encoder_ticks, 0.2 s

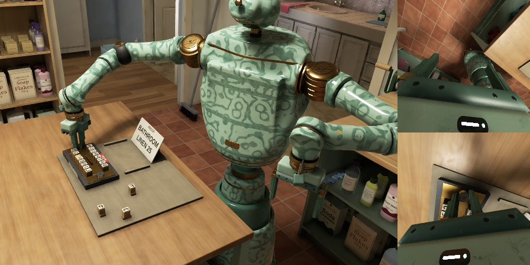R joints 59 77 -72 84 108 -84 112, 415 -534 49, 0 0 -100, -99 -16 0, 25. L joints 77 70 -70 121 123 -116 89, 396 322 182, 0 0 -100, 0 -100 0, 110. Torso joints 348. Base. Camera 1166 506 799, -73 -47 -49, -56 83 4
2719,2925,1228,3007,3278,1095,3323,25,2920,2841,1246,3430,3451,731,3060,110,348,0,0,2048

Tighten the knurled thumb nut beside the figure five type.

2719,2927,1228,3010,3279,1093,3334,12,2920,2842,1247,3431,3451,731,3060,110,348,0,0,2048
